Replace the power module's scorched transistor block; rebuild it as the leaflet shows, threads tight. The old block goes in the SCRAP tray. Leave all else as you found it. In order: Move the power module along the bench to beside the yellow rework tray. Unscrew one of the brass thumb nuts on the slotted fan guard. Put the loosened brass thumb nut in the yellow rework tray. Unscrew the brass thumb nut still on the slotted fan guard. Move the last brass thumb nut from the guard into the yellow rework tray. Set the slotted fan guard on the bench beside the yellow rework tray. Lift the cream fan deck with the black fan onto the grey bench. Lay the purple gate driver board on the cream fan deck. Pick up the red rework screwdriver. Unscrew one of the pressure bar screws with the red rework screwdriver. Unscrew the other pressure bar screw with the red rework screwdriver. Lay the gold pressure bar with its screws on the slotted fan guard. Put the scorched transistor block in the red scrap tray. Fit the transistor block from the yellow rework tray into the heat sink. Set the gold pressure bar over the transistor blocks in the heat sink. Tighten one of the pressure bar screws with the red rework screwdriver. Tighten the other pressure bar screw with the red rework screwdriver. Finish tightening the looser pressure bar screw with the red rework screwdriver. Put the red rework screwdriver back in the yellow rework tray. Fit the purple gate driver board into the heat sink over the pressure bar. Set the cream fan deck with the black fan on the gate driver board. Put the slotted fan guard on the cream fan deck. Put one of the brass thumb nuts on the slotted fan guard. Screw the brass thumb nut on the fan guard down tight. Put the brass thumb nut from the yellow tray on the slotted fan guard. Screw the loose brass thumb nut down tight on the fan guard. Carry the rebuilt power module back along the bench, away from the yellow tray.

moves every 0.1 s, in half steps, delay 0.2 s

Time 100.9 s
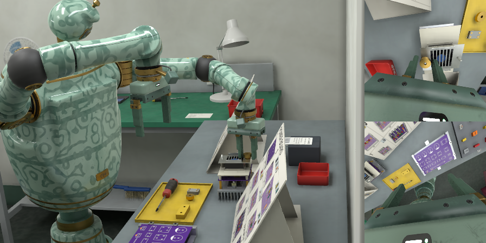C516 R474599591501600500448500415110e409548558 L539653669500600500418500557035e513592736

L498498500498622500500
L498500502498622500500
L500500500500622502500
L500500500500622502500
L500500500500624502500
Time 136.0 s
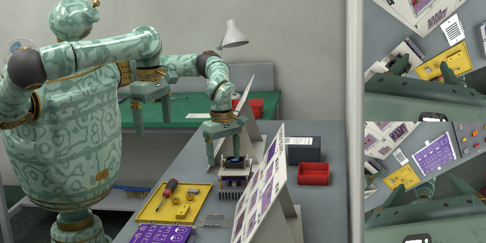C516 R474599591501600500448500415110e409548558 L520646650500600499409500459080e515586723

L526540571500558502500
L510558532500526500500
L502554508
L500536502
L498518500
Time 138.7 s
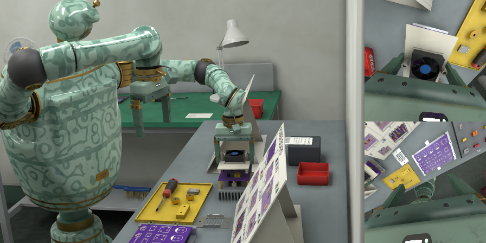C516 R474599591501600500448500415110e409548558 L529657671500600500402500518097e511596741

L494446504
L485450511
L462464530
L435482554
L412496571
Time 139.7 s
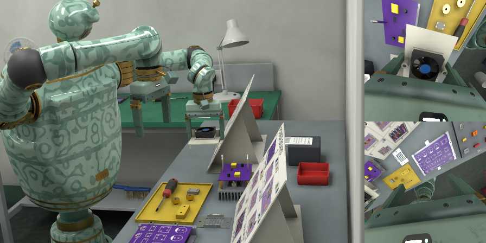C516 R474599591501600500448500415110e409548558 L505642692501600499402501518097e503587762

L510500618
L511498632
L500496642e362488583
L484496645e350494570
L469504636e350500550
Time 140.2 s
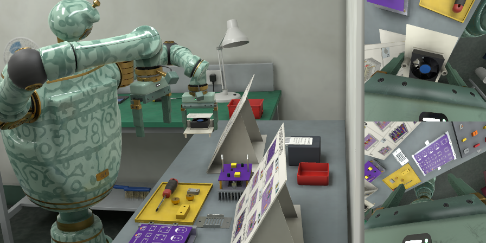C516 R474599591501600500448500415110e409548558 L504642722500600499402500519097e478584787

L459518624502502502500e358502534
L457546600e385516516
L466580568e420526508
L478606539e466536500
L489616517e500534498
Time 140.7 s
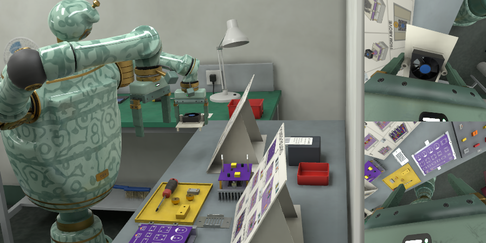C516 R474599591501600500448500415110e409548558 L495649753500600500402500519097e442585799

L496610504e514532499
L498592500500500498500e520528497
L498566500e518520497
L500540502e512510499
L500520502e506504502
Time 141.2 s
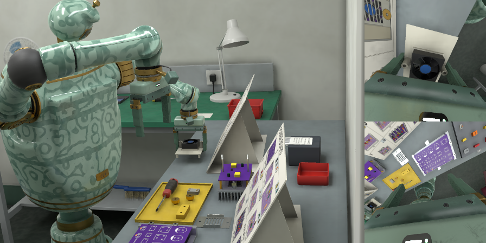C516 R474599591501600500448500415110e409548558 L494676756500600500402500519097e441593798

L500508500e500504498
L498502500500500500513
L498500500
hold
hold
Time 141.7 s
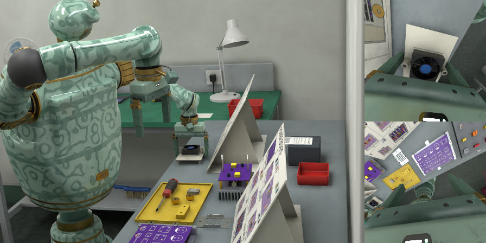C516 R474599591501600500448500415110e409548558 L494681756500600500402500519110e442595798

hold
hold
L500472500
Re500500500 L500442500e482484503
L500422500e476478503
L500412498e478476503
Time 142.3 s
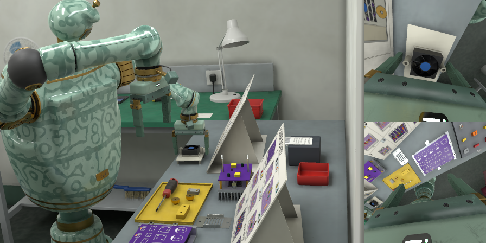C516 R474599591501600500448500415110e409548558 L494677756500600500402500519110e442594798

L500408492e486472503
L503410484e500472502
L518418467e534472500
L533430448e566476498
L542452418e605484486
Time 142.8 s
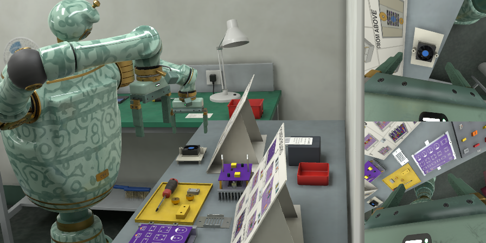C516 R474599591501600500448500415110e409548558 L494654754500600500402500519110e437588799

L544470389e635490473
L535484368500500500500e652496452
L523490359
L502494356
L493494360
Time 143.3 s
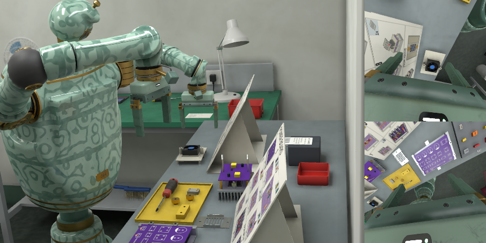C516 R474599591501600500448500415110e409548558 L503645728500600500402500519110e465584793

L487496374e609504406
L496500392
L531502402
L565506408
L590508413500498498500
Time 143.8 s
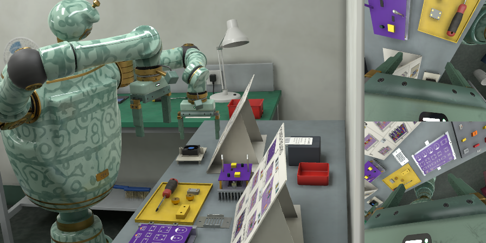C516 R474599591501600500448500415110e409548558 L503644695500600500402499519110e497586770

L596512419
L590528427
L579546440498500498500
L550566465
L496498502500500500500
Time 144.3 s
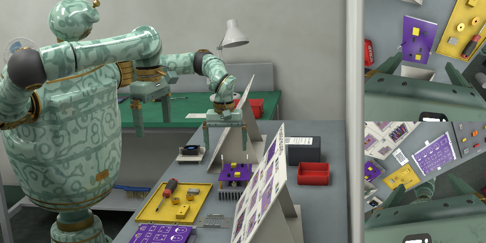C516 R474599591501600500448500415110e409548558 L524649674499600501402499518110e510588746

L498502500
hold
hold
hold
L506492498
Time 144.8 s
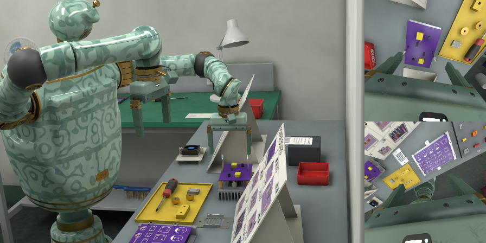C516 R474599591501600500448500415110e409548558 L526650673499600501402499518110e511590743

L512486495
L518488491498500498500
L519496489
L514500493
hold
hold
